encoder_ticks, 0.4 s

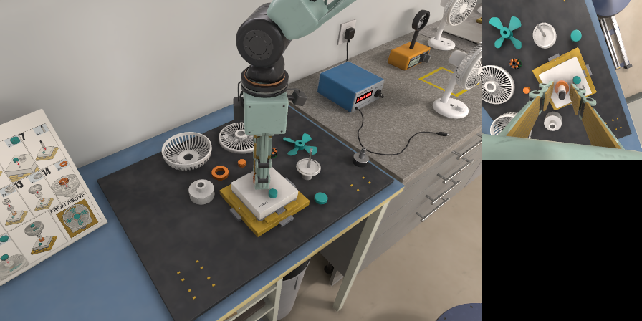R joints 56 40 93 0 46 -23, 493 -682 101, 0 0 -100, 55 84 0, 46. Torso joints 53. Camera 850 -235 689, -40 -60 -69, -82 57 -2
2684,2503,3112,2052,2577,1786,46,53

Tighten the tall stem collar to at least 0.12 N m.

2684,2504,3110,2052,2580,1338,46,53
